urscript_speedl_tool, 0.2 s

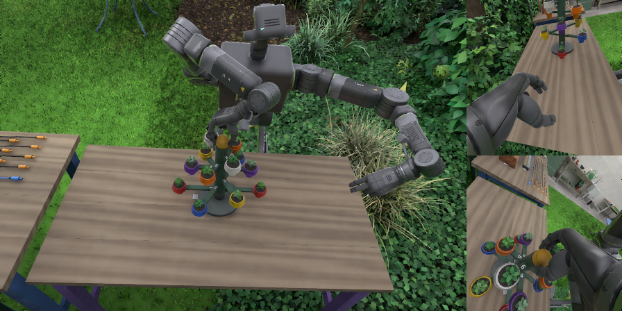R 13 668 662, -1 100 -1, -93 0 36, 36, tips 15 20 124, 25 70 125, 6 71 126, -10 43 56, -22 42 51. L 516 817 626, -17 91 37, 90 0 43, 60, tips 15 -9 124, 24 -84 125, 6 -84 125, -10 -40 66, -21 -39 59. Base. Camera 998, 5 74 67, 100 -7 0

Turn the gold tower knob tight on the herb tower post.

speedl(in_tool([0.000, 0.000, 0.000, 0.00, 0.01, -0.72]), a=5) # right
rq_move(154) # right
set_thumb([0.001, -0.015, 0.000]) # right
set_index([0.001, 0.016, 0.001]) # right
set_middle([0.000, 0.011, 0.001]) # right
set_ring([0.000, 0.000, 0.000]) # right
set_little([0.000, 0.000, 0.000]) # right
speedl(in_tool([0.000, 0.000, 0.000, 0.00, 0.00, 0.00]), a=5) # left
rq_move(97) # left
set_thumb([0.000, 0.000, 0.000]) # left
set_index([0.000, 0.000, 0.000]) # left
set_middle([0.000, 0.000, 0.000]) # left
set_ring([0.000, 0.000, 0.000]) # left
set_little([0.000, 0.000, 0.000]) # left
set_base([0.000, 0.000, 0.00])
